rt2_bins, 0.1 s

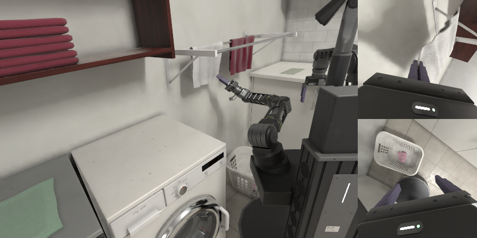R 434 -198 898, 0 0 -100, 0 -100 0, 110. L 659 355 1028, 12 78 61, -82 -27 51, 5. Camera -745 458 1377, 89 14 -43, 11 -99 -10

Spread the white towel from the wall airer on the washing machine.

0 128 128 128 128 128 128 0 128 128 128 128 128 128 240
